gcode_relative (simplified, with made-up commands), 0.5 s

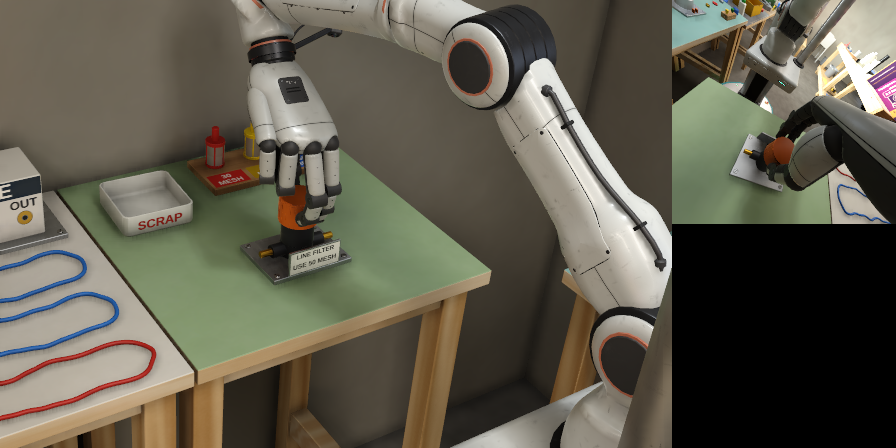R 595 119 95, -1 1 -100, -99 13 1, 48, tips 25 29 177, 34 98 178, 8 100 177, -14 57 92, -30 56 83. Camera -465 824 873, 68 -49 -54, -54 -84 8

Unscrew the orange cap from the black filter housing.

G91 G1 X0.2 Y-1.1 Z-0.4 A0.2 B-0.3 C53.8 S32.2
M100 (thumb) 0.0 11.7 -4.3
M100 (index) -0.3 -5.6 -1.4
M100 (middle) -0.3 -6.5 -1.9
M100 (ring) 0.2 1.0 -6.1
M100 (little) 0.1 1.5 -4.9
